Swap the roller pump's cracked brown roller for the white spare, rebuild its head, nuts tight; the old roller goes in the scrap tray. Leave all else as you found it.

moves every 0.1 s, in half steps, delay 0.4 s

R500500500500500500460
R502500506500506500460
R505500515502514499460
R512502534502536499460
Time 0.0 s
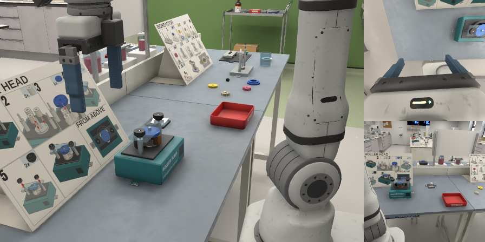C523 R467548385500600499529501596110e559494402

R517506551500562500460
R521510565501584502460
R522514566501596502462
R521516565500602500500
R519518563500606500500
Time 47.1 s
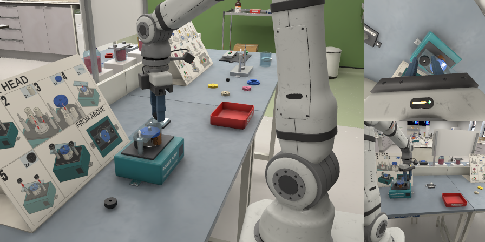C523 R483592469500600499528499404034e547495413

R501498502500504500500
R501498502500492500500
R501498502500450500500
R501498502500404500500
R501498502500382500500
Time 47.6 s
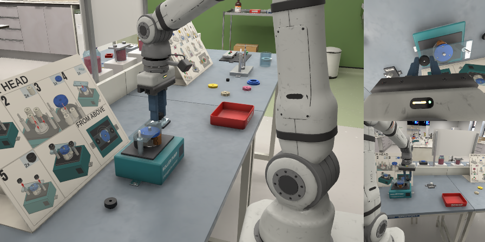C523 R483592469500600500452500412027e547495413

R501498502499376498500
R501498502499376498500
R501498502500376500500
R501498502500376500500
R501498502499374498500
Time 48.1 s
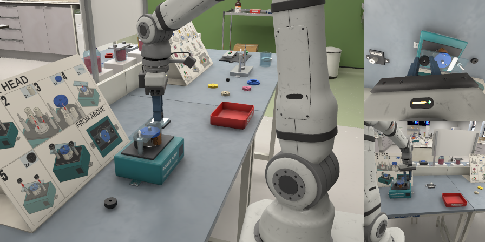C523 R483592469500600500518500402026e547495413

R501498502499374498500
R501498502499376498500
R501498502499376498500
R499498503499376498500
R499498503500376500500
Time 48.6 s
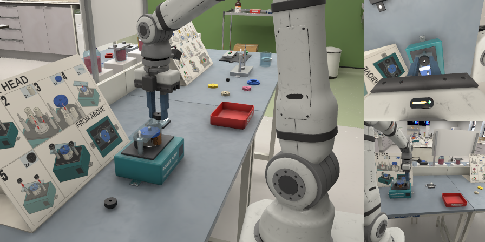C523 R483592468500600500593500463026e547495413

R499498503500376500500
R499498503500374500500
R499498503500374500500
R499498503500376500500
R499498503500376500500
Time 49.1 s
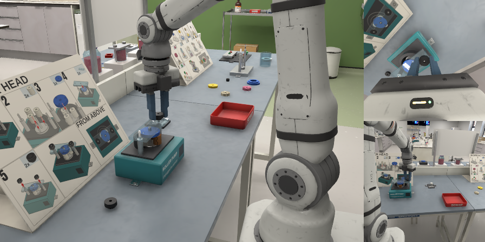C523 R484592468500600500566500575026e547495413

R498498501500376500500
R498498501500376500500
R498498501499374498500
R498498501499376498500
R500498500499376498500
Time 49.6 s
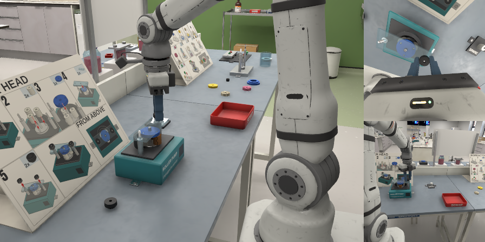C523 R484592469500600500461500592026e547495413

R500498500499376498500
R500498500499376498500
R500498500499386498500
R500498500499426498500
hold
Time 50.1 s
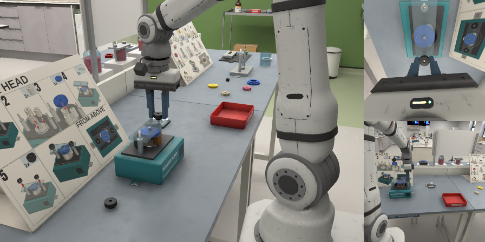C523 R483592469499600500400499504026e547495413

hold
R500498500500500500500
hold
hold
hold
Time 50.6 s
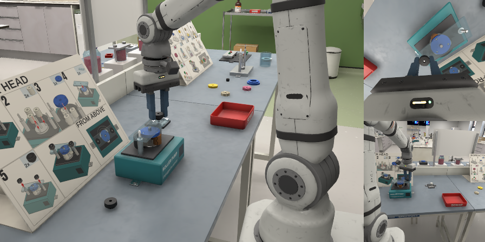C523 R483592469500600500419500442026e547495413

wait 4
R500496500500500500510
R500496500500500500508
hold
hold
R500502500500526500500
R500502500500574500500
R500500500500610500500
R500500500500622500500
R500500500500622500500
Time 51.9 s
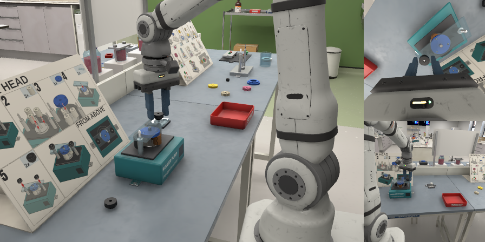C523 R483591469500600500419500442034e547495413

R500500500500622500500
R500498500502624499500
R500500500502624499500
R500500500500622500500
R500500500500622500500
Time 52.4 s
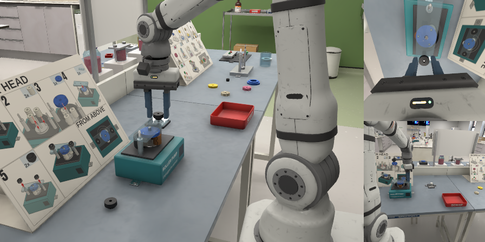C523 R483591469500600500408500538034e547495413

R500498500500622500500
R502500499500622500500
R502500499500624500500
R500500500500624500500
R500500500500622500500
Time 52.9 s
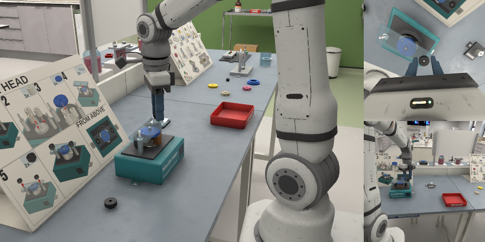C523 R483591469500600500495500600034e547495413

R500500500500622500500
R500500500502624499500
R500498500502624499500
R500500500501622502500
R500500500501622502500
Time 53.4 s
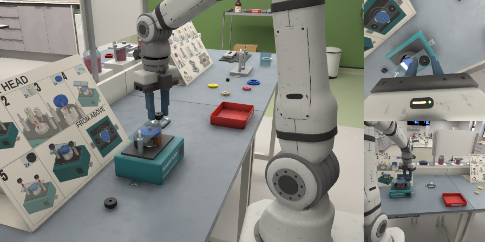C523 R483591469500600500582500558034e547495413

R500500500500622500500
R500498500500624500500
R500500500500624500500
R500500500502622499500
R500500500502622499500
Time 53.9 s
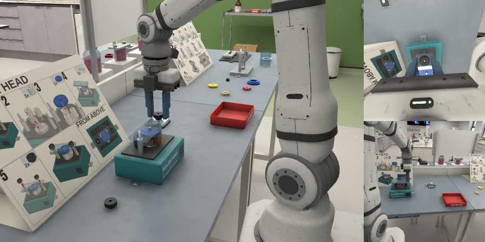C523 R483591469500600500581500442034e547495413

R500500500501622502500
R500500500501596502466
R500500500500550500500
hold
hold
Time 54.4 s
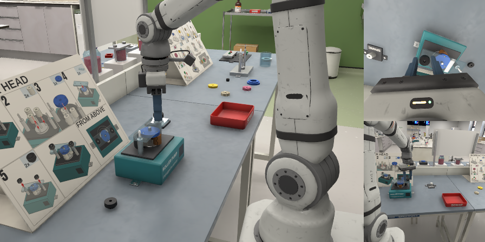C523 R483591469500600500494500400034e547495413

hold
hold
R500498500500472500500
R500498500500424500500
R500498500500390500500
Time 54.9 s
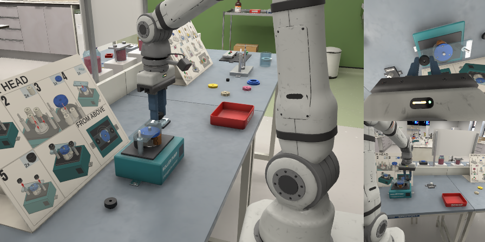C523 R483591469500600500452500412026e547495413

R500498500500380500500
R501498502500378500500
R501498502500376500500
R501498502500376500500
R501498502500378500500
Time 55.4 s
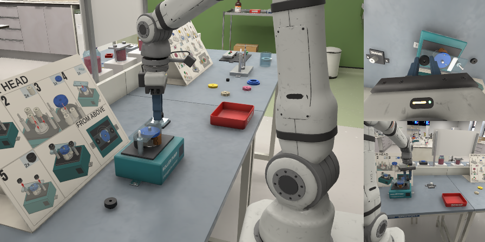C523 R483591469500600500507500400026e547495413

R501498502499378498500
R501498502499378498500
R501498502499376498500
R499498503499376498500
R499498503500378500500
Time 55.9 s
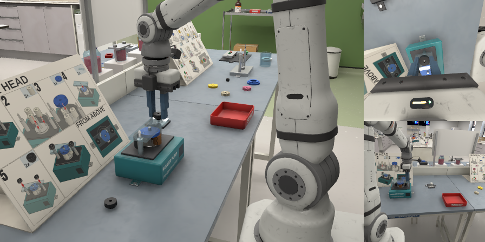C523 R483591468500600500597500474026e547495413

R499498503500378500500
R499498503500376500500
R499498503500376500500
R498498501500378500500
R498498501500378500500
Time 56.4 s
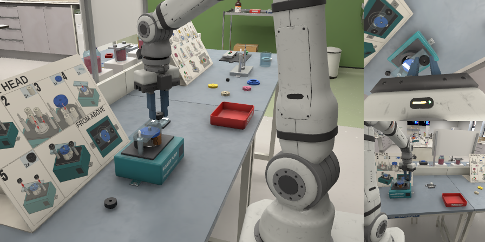C523 R484591468500600500566500575026e547495413

R498498501500376500500
R498498501500376500500
R498498501500378500500
R498498501500378500500
R498498501500376500500
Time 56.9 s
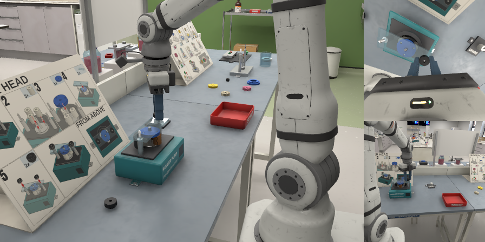C523 R484591469500600500471500596026e547495413

R498498501500376500500
R500498500500378500500
R500498500500378500500
R500498500500404500500
R500498500500452500500
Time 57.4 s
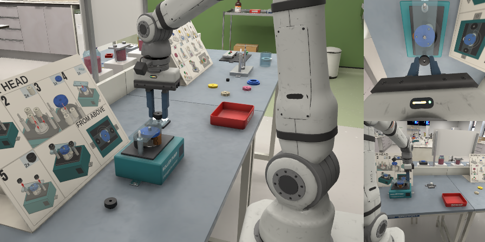C523 R483591469500600500400500504026e547495413

R500498500500486500500
hold
hold
R500498500500500500510
R500498500500500500508
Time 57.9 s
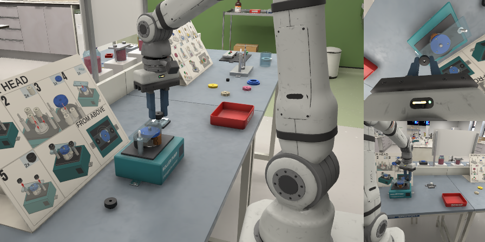C523 R483591469500600500418500442026e547495413

hold
hold
hold
hold
R500500500500528500500
R500500500500574500500
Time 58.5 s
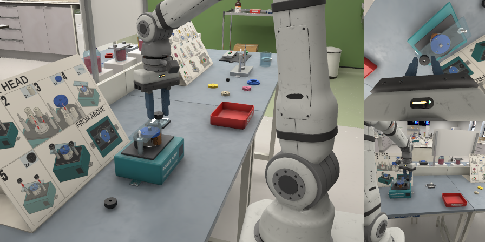C523 R483591469500600500419500442034e547495413

R500500500500610500500
R500500500500622500500
R500500500500622500500
R500500500500622500500
R500500500500624500500
R500500500500624500500
